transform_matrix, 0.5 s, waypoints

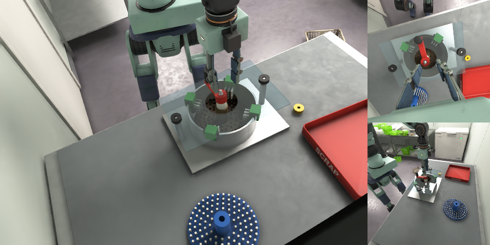R 502 159 1042, 0 1 -100, -33 94 1, 47. Base. Camera 1020 76 1578, -60 -5 -80, 11 98 -14
matrix: -0.945 -0.328 -0.001 0.502 -0.328 0.945 0.006 0.159 -0.001 0.006 -1.000 1.042; gripper: 0.047
base: 0.000 0.000 0.000

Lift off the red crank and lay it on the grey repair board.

matrix: -0.967 -0.256 -0.002 0.501 -0.256 0.967 -0.001 0.147 0.002 0.000 -1.000 0.996
